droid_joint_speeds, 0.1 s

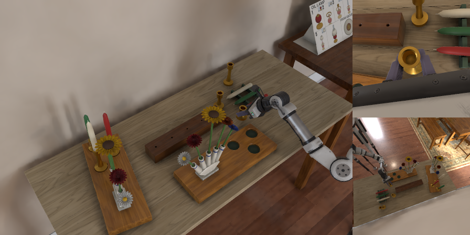R joints -87 45 70 106 145 72 -17, 775 328 79, 68 20 -71, 29 -96 0, 33. Torso joints 628. Base. Camera 56 1245 1202, 56 -42 -72, -60 -80 -1

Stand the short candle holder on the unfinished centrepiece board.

[-0.47, -0.02, -0.05, 0.38, -0.28, 0.24, 0.21, 1.00, 0.000, 0.000, 0.000, 0.00]
